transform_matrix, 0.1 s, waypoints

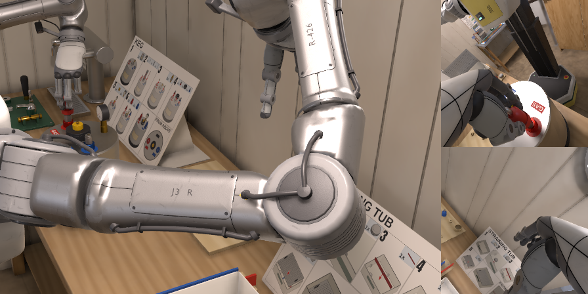R 499 -332 539, 0 0 -100, 100 0 0, 104, tips 9 -10 133, 25 112 135, 7 113 135, -11 113 131. L 535 389 275, -1 -1 -100, 64 77 -1, 17, tips 16 -34 133, 27 -67 135, 7 -66 135, -11 -47 60. Base. Camera -288 -939 980, 63 61 -48, 70 -71 3
right matrix: 0.000 1.000 -0.002 0.499 1.000 0.000 0.001 -0.332 0.001 -0.002 -1.000 0.539; gripper: 0.104; thumb: 0.009 -0.010 0.133; index: 0.025 0.112 0.135; middle: 0.007 0.113 0.135; ring: -0.011 0.113 0.131
left matrix: -0.767 0.642 -0.006 0.535 0.642 0.767 -0.007 0.389 0.000 -0.009 -1.000 0.275; gripper: 0.017; thumb: 0.016 -0.034 0.133; index: 0.027 -0.067 0.135; middle: 0.007 -0.066 0.135; ring: -0.011 -0.047 0.060
base: 0.000 0.000 0.000

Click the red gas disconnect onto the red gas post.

right matrix: 0.000 1.000 -0.001 0.499 1.000 0.000 0.001 -0.332 0.001 -0.001 -1.000 0.538
left matrix: -0.767 0.641 -0.003 0.535 0.641 0.767 0.002 0.390 0.003 0.000 -1.000 0.270; gripper: 0.001; thumb: 0.017 -0.060 0.122; index: 0.023 -0.051 0.129; middle: 0.006 -0.054 0.130; ring: -0.011 -0.046 0.060
base: 0.000 0.000 -0.001
